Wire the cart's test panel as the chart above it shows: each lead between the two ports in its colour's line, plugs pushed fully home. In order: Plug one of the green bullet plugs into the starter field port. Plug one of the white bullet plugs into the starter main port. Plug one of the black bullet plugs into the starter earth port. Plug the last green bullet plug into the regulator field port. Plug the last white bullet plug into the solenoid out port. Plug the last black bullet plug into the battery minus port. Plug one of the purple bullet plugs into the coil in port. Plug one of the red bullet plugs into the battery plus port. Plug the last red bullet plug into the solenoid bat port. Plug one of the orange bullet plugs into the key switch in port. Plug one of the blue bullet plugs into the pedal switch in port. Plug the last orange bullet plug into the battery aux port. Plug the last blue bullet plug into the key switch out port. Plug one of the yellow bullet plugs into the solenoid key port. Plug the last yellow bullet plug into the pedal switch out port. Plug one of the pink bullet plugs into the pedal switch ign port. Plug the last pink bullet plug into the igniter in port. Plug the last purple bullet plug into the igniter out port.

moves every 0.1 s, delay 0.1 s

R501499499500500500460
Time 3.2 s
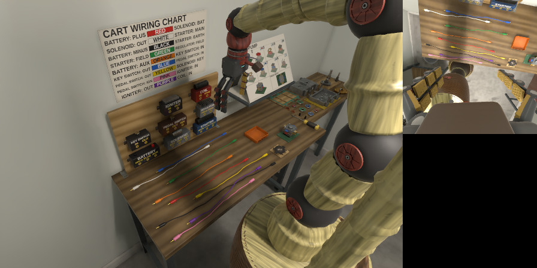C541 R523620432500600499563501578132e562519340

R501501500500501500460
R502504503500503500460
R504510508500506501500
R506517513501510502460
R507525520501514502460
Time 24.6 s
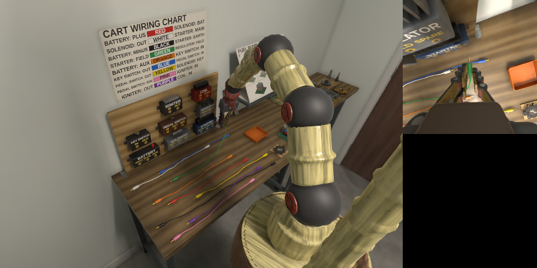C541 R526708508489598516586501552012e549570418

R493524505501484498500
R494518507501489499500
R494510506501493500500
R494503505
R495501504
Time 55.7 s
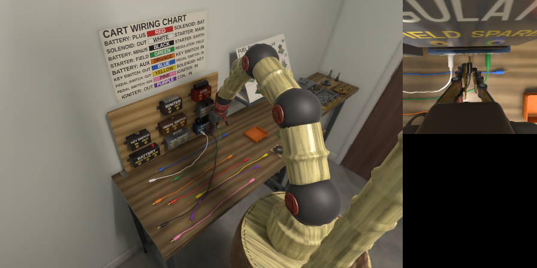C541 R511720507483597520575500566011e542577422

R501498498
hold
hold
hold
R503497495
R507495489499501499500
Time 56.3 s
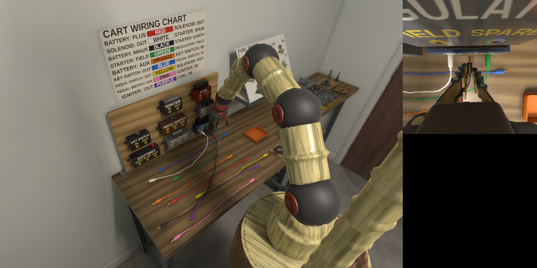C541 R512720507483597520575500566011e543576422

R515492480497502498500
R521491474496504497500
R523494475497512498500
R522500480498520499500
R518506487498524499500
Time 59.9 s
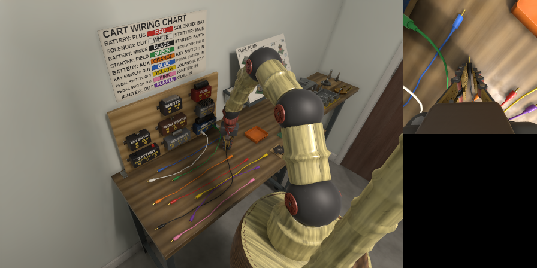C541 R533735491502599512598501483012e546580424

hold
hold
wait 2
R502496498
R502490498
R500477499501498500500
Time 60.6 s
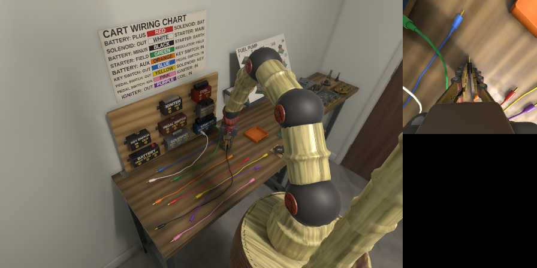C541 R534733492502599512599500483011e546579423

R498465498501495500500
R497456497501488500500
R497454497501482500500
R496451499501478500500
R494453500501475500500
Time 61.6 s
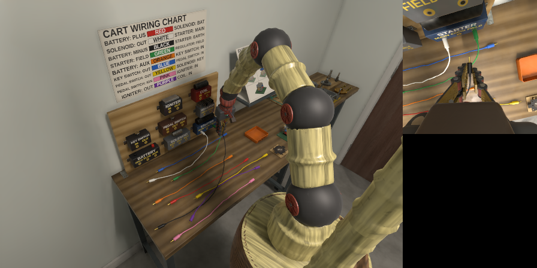C541 R519711498491598515586500552011e544567416

R487516515502486501500
R490509510502491501500
R492505507501495501500
R493502507
R494501507
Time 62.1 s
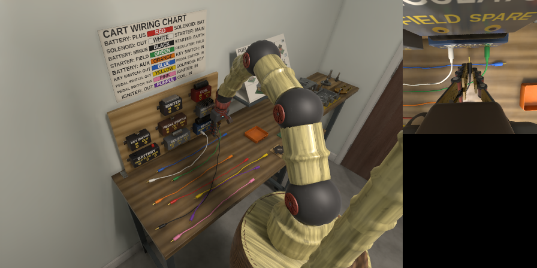C541 R513718505487598515576500564011e542575421

hold
R499499500
hold
hold
hold
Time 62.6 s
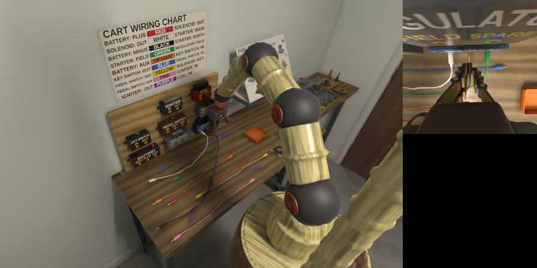C541 R513718506487598515577500564011e542576422

R500499498500499500500
R500499499
R499498500
R498497501
R497497502
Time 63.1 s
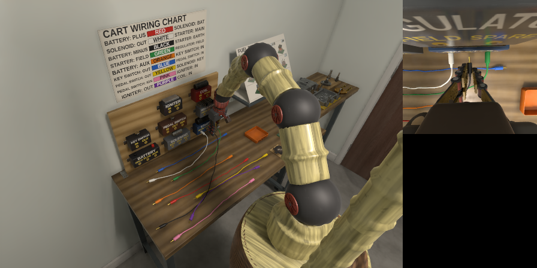C541 R512718506487598515576500565011e541576422

R497498502
R496498503
R496498503
R496498504501501501500
R497497503
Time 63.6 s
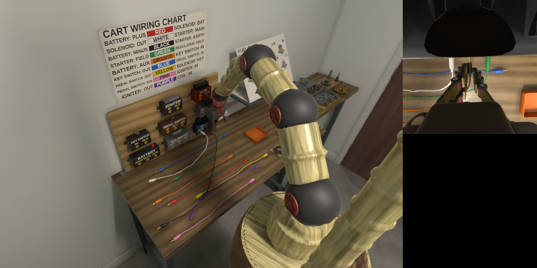C541 R510718509487598515577500564011e541578423

Re496503507
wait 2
R499497500
hold
R500498499
R500499499500499500510
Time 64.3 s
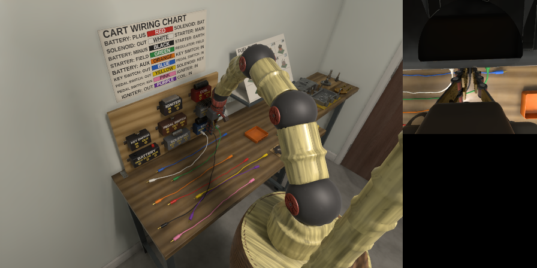C541 R510718509487598515577500564011e540578424

R500499499500499500506
R500499498500500500500
hold
hold
hold
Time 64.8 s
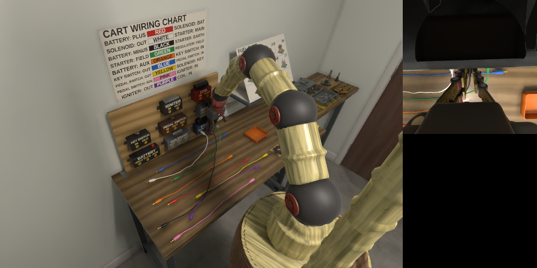C541 R510719509487598515576500565018e540578424

R502498498501500501500
R503498497504501503500
R503498496504501503500
hold
hold
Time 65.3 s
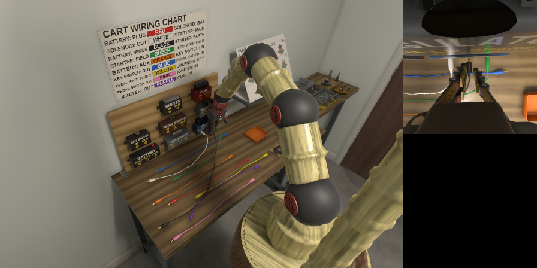C541 R511719508484597519577500564018e542576423

R500499499
R500499499501500500482
hold
hold
hold
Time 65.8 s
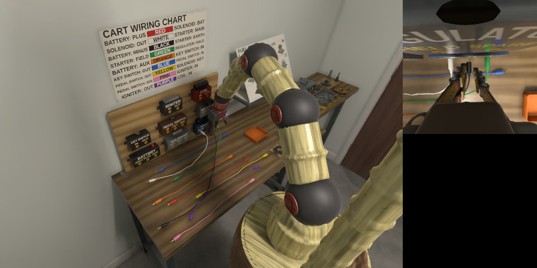C541 R511719508484597520577500564015e542576423

hold
hold
hold
hold
hold
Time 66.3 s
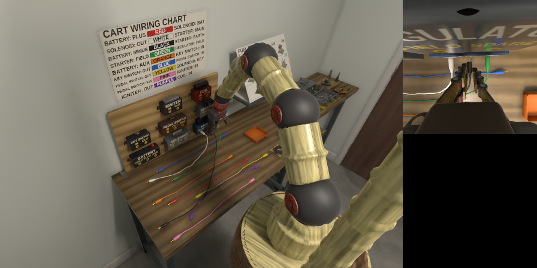C541 R511719508484597520577500564012e542576423

hold
R496496503498500498500
R493495508496500497500
R491496510
R492496509
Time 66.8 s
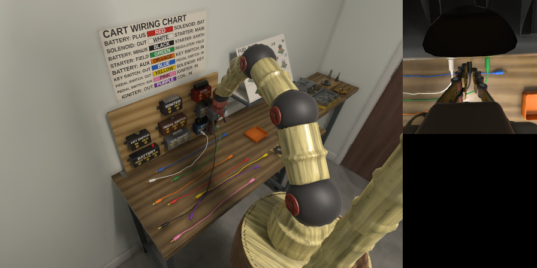C541 R509718510487598515577501564011e540579425

R491496510503501501500
R492496509
R492495509503500502500
R493495509
R496496505502500501500
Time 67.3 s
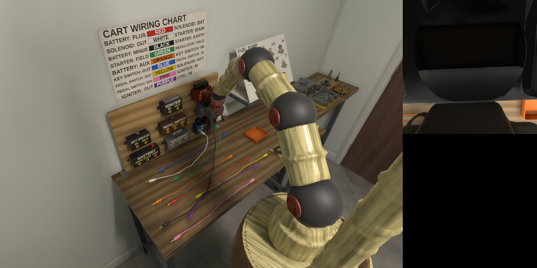C541 R509718510487598514577500564011e539581425

R499497501501500500500
R500497500
hold
hold
R499497500
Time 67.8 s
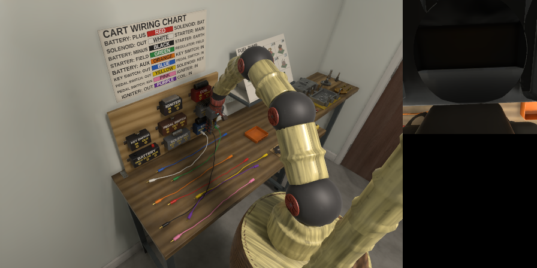C541 R509718510488598514577500564011e539580425

hold
hold
hold
hold
R497498503502499501500
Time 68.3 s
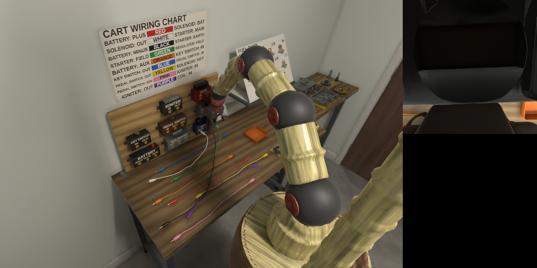C541 R509718510488598514577500564011e539579425

R494498506503499502500
R492498509503499502500
R491498510
R491497511
R492497510
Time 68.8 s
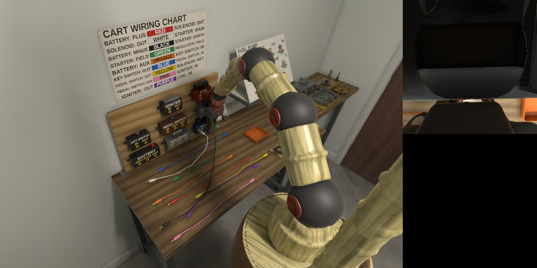C541 R509719510487598514576501565011e539581426

R496498505502500501500
R499499501501500500500
R500499500
hold
R499499500
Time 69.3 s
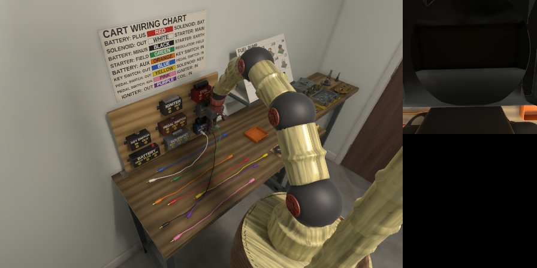C541 R509719510488598514576500565011e539580425

hold
R499499500501500500510
R499499500501500500509
hold
hold
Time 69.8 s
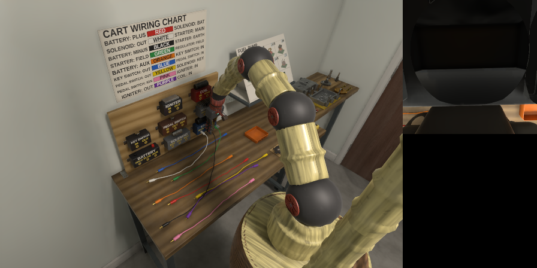C541 R508719511488598515576500565016e539580425

hold
hold
hold
hold
hold
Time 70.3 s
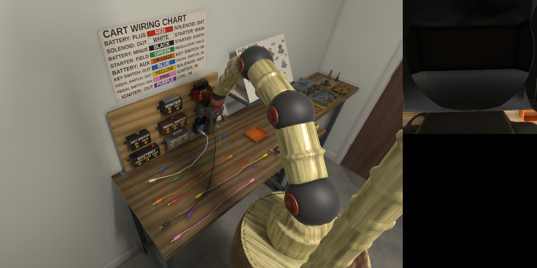C541 R508719511488598515576500565020e539579425

hold
R501493498
R501485495
R501475489500497501500
R500469482499492501500
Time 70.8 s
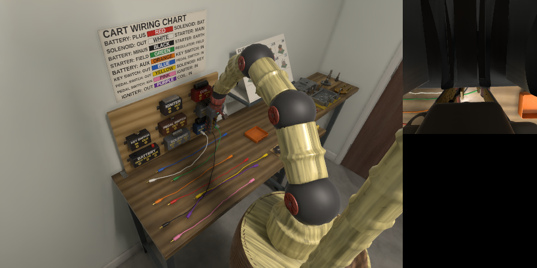C541 R509714509487598515575500566020e540575422

R497467471499485501500
R492469461499479501500
R486475454499476500500
R481483451498474500500
R476492449497474500500
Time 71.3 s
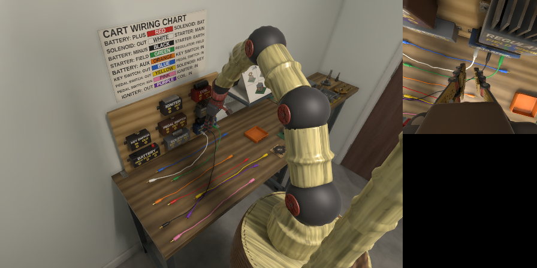C541 R502699486481598506541502591020e540559410

R475498449497475500500
R474501449498475501500
R474501449498475501500
R474501449498475500500
R474502449498474500500
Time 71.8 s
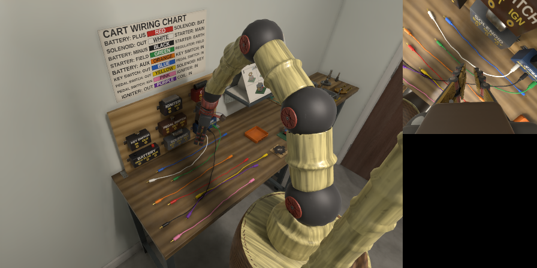C541 R488701459481598495495505600020e534554400

R470505453498474500500
R466509458498474500500
R463515467498475500500
R462519476498477500500
R466518483498480500500
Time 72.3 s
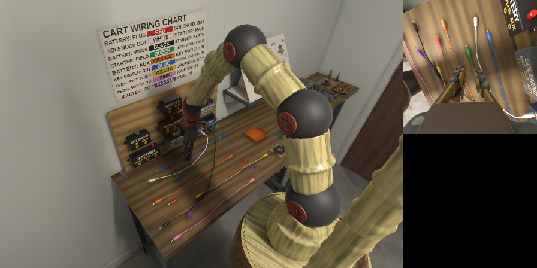C541 R471707441486598485455507589020e520559397

R473514487499484500500
R483509491500490500500
R491504494500495501500
R497501497500498501500
hold
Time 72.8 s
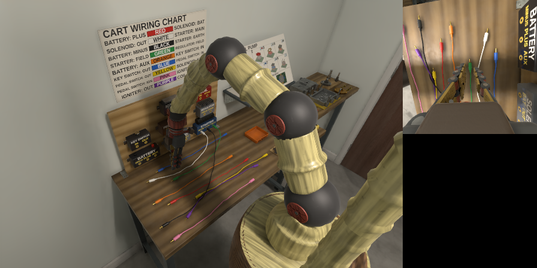C541 R462713437490598482440509579020e513564397

Re494503507
hold
hold
R502503499
R503509499
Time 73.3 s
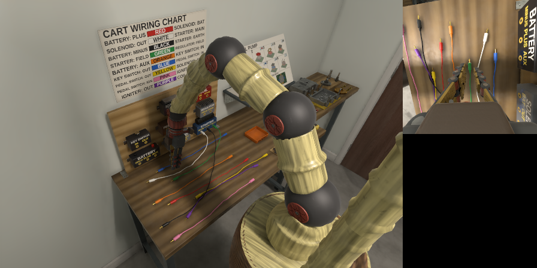C541 R462713438490598482440508580020e513564398

R504519499
R504527499500499500500
R505533499
R505533499
R504526498
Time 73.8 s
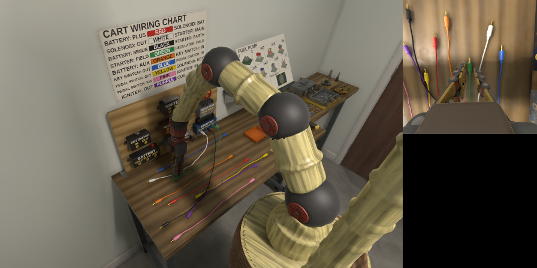C541 R464729437490598481439509579020e510575403

R503517498
R502510498
R501507498
R500503499
hold
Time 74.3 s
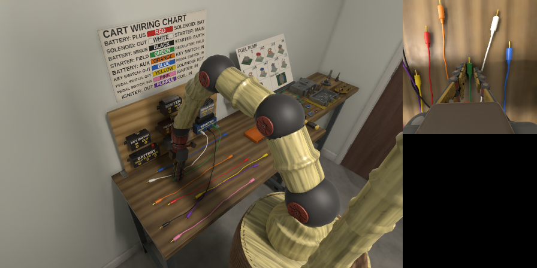C541 R465735437490598482439509579020e508579404

R501502499500500500490
R501502499500500500490
R501502499500500500490
hold
hold
R500501499500500501484
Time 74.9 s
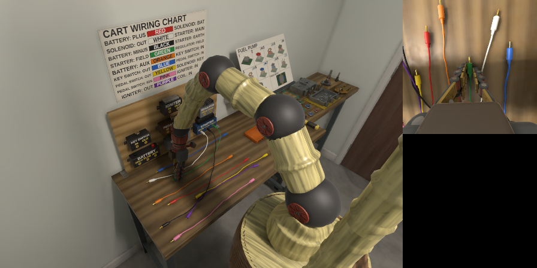C541 R465735437491598481440509579013e508579404

hold
hold
hold
hold
hold
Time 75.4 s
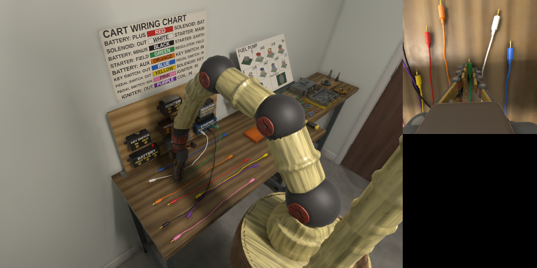C541 R465735437490598481440509579012e508579404

hold
hold
hold
R499495501
R499488501
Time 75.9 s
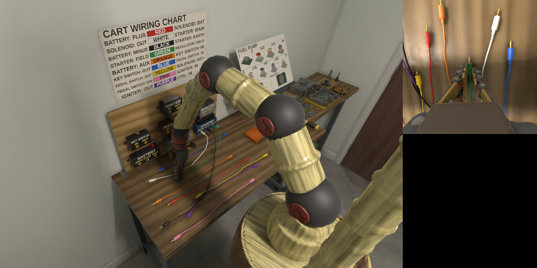C541 R465734437490598481440509579011e508579404

R502475502500502500500
R506464504500506500500
R511455509501512501500
R517453512501517501500
R520451514500521500500
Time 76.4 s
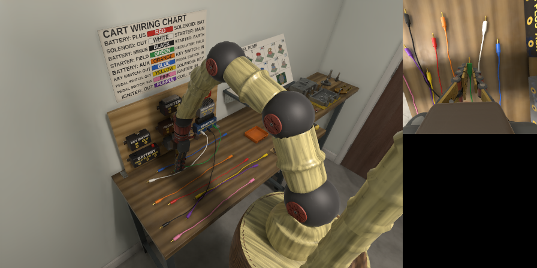C541 R469716441486598485453507588011e517564400

R521452516500522500500
R523455519501522500500
R528459521501523500500
R534467525501523499500
R538474528501523499500
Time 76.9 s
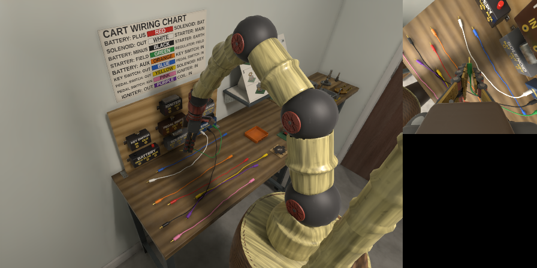C541 R485692454480598495498505600011e532549394

R540481531501523500500
R541483532501522500500
R542485531501522499500
R542484531502522498500
R539486534502523498500
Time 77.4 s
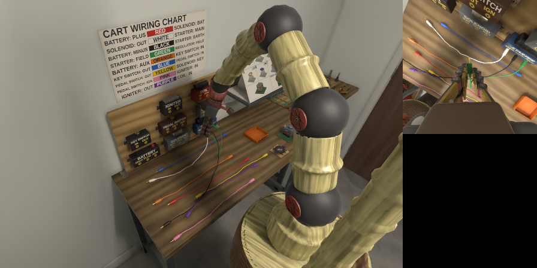C541 R505685470480598504536504593011e544545395

R532489537502524499500
R516499542502523499500
R501508545502521498500
R493511540501518498500
R491509531502514499500
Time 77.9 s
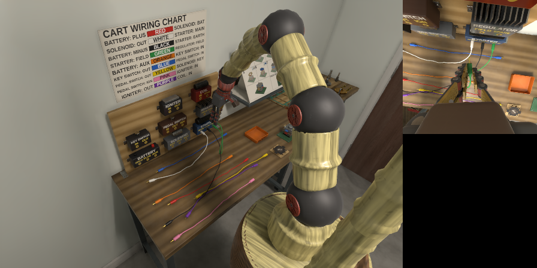C541 R512686495487598512572501570011e545552405

R492505521502509500500
R493502513502505500500
R493500509
R494501506500501500500
R496500504
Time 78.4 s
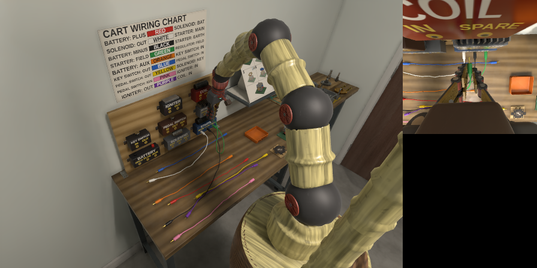C541 R509688501488598515577500564011e542557410

R498500500
hold
hold
hold
hold
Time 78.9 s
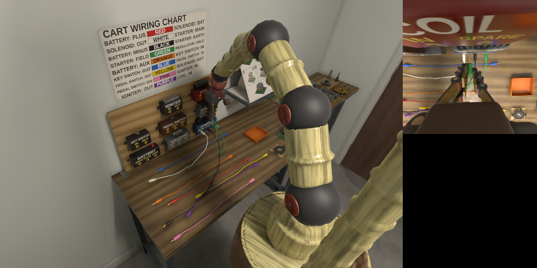C541 R508689502488598514577500564011e542557410

R499499500501501500500
R498499501
R497498501500501500500
R497497502
R497497503
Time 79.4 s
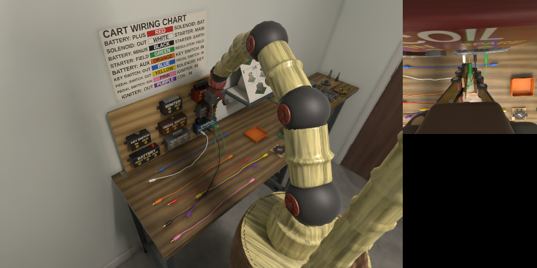C541 R507689503488598515578500563011e541558411

R496498504
R496498504
R496498504501500501500
hold
hold
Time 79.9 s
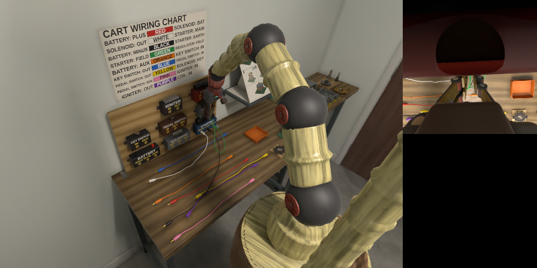C541 R505689505488598515577500563011e540560412

R496497504
R493498508
R491498510502499501500
R492498510
R490497511503500502500
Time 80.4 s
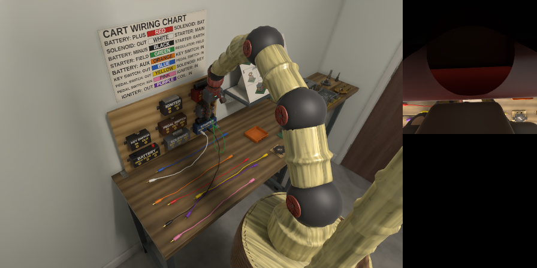C541 R504689507488598514577501564011e539563414

R489496512
R490496512504500502500
R492495509
R495496505503501501500
R498497501502501500500
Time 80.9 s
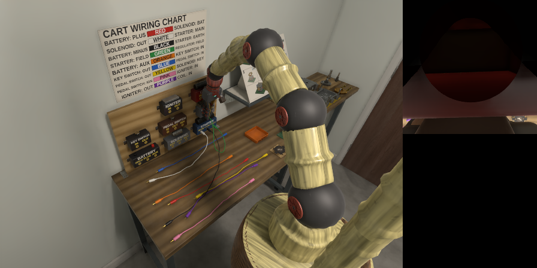C541 R503689507488598514577500564011e539564415

R499497500
R499497500502500501500
hold
hold
R499498500501500500500
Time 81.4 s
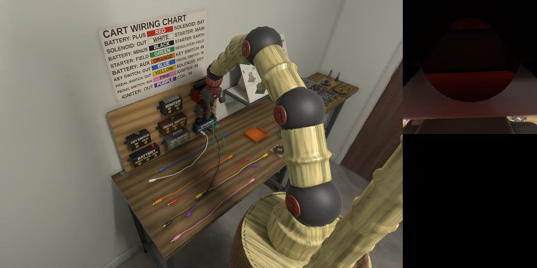C541 R503689507488598514577500564011e539562414

R499499499500500500510
R500499499500500500506
hold
hold
hold
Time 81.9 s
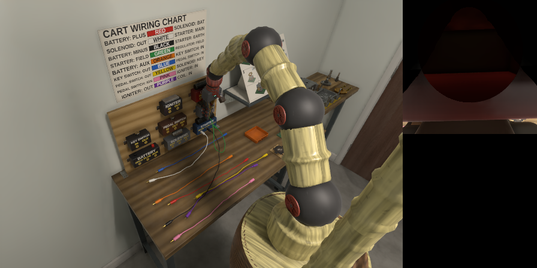C541 R504689507489598513577500564016e539562414

hold
R499499498
R500500497502500501500
R501502496503500502500
hold
